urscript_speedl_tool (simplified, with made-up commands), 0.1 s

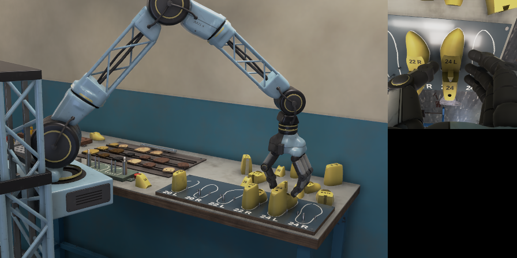R 308 506 1425, 4 100 4, 86 -1 -50, 54, tips 0 -40 176, 30 39 178, 0 37 178, -30 39 178. Base. Camera 594, 1 23 97, 100 -3 0

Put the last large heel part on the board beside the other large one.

speedl(in_tool([0.174, 0.033, -0.051, 0.01, 0.15, 0.22]), a=5)
rq_move(165)
set_thumb([0.000, -0.025, 0.005])
set_index([0.000, 0.000, 0.000])
set_middle([0.000, 0.023, 0.000])
set_ring([0.000, 0.000, 0.000])
set_base([0.000, 0.000, 0.00])
